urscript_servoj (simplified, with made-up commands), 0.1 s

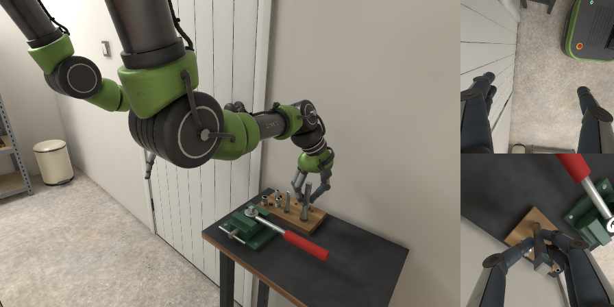R joints 6 7 80 -27 -60 -132, 545 -306 92, -4 4 -100, -69 72 5, 4, tips 0 -12 145, 12 12 147, -12 6 145. L joints 0 17 57 0 -114 0, 477 221 44, 0 0 -100, -100 0 0, 126, tips 0 75 145, 12 -74 147, -12 -74 147. Torso joints 763. Base. Camera -61 -494 485, 73 55 -40, 61 -80 1
right: servoj([0.1021, 0.1255, 1.3892, -0.4647, -1.0411, -2.3002])
right: rq_move(248)
right: set_thumb([0.000, -0.012, 0.145])
right: set_index([0.012, 0.012, 0.147])
right: set_middle([-0.012, 0.006, 0.145])
left: servoj([0.0009, 0.3008, 0.9937, 0.0005, -1.9930, -0.0008])
left: rq_move(0)
left: set_thumb([0.000, 0.075, 0.145])
left: set_index([0.012, -0.074, 0.147])
left: set_middle([-0.012, -0.074, 0.147])
set_torso([0.763])
set_base([0.000, 0.000, 0.0000])

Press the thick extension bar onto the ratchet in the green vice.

right: servoj([0.1006, 0.1164, 1.4410, -0.4552, -1.0788, -2.3196])
right: rq_move(255)
right: set_thumb([0.000, 0.000, 0.141])
right: set_index([0.012, -0.001, 0.142])
right: set_middle([-0.012, 0.002, 0.143])
left: servoj([0.0010, 0.3000, 0.9946, 0.0005, -1.9931, -0.0009])
set_base([0.000, 0.000, 0.0002])
